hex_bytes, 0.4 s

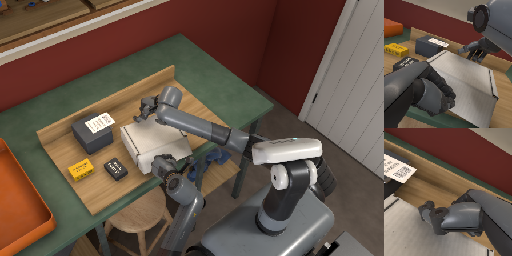R -113 1097 980, -15 99 -8, -49 0 87, 0, tips 73 44 94, 24 57 123, 6 44 75, -13 40 67. L -15 1090 784, 28 60 75, 94 0 -35, 0, tips 16 -39 123, 24 -50 125, 6 -43 69, -13 -41 62. Base. Camera 1167, 5 76 65, 100 -6 0

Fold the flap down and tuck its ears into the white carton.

7FF7DA801800800800FE68008008008008008008008008008008008007BF7CB854800800800FFF800800800800800800800800800800800800800800800
